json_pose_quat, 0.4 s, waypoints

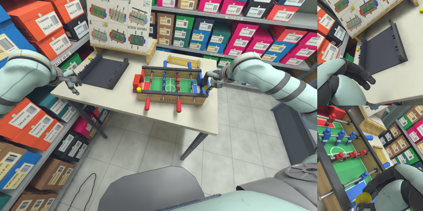R 464 -323 144, 0 0 -100, 100 10 0, 16, tips 12 26 105, 17 55 106, 3 53 106. L 534 239 171, 1 -1 -100, -100 -5 -1, 38, tips 13 -14 105, 18 -65 106, 3 -64 105. Base. Head -12 49. Camera 126 -17 551, 56 -13 -82, -20 -98 2
{"right": {"position": [0.464, -0.323, 0.144], "rotation": [0.001, -0.671, -0.741, 0.001], "gripper": 0.016, "thumb": [0.012, 0.026, 0.105], "index": [0.017, 0.055, 0.106], "middle": [0.003, 0.053, 0.106]}, "left": {"position": [0.534, 0.239, 0.171], "rotation": [0.000, -0.724, 0.689, -0.005], "gripper": 0.038, "thumb": [0.013, -0.014, 0.105], "index": [0.018, -0.065, 0.106], "middle": [0.003, -0.064, 0.105]}, "base": [0.000, 0.000, 0.000], "head": [-0.201, 0.849]}

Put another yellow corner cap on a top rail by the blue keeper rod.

{"right": {"position": [0.463, -0.332, 0.122], "rotation": [0.001, -0.676, -0.737, 0.001], "gripper": 0.001, "thumb": [0.014, 0.034, 0.103], "index": [0.017, 0.049, 0.104], "middle": [0.004, 0.051, 0.104]}, "left": {"middle": [0.003, -0.065, 0.105]}}
